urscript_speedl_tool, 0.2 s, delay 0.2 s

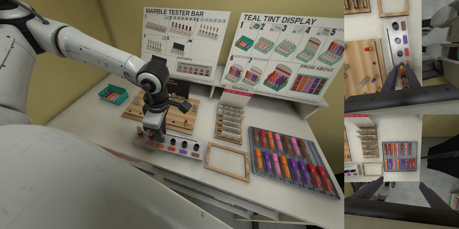R 438 203 86, 0 100 0, 88 0 -47, 128. L -43 412 245, 0 100 0, -26 0 -97, 30. Base. Head 28 49. Camera 1335, 0 76 65, 100 0 0

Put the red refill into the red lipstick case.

speedl(in_tool([0.000, 0.000, 0.000, 0.00, 0.00, 0.00]), a=5) # right
rq_move(0) # right
speedl(in_tool([0.005, -0.012, -0.152, 0.00, 0.00, 0.00]), a=5) # left
rq_move(194) # left
set_base([0.000, 0.000, 0.00])
set_head([0.00, 0.00])
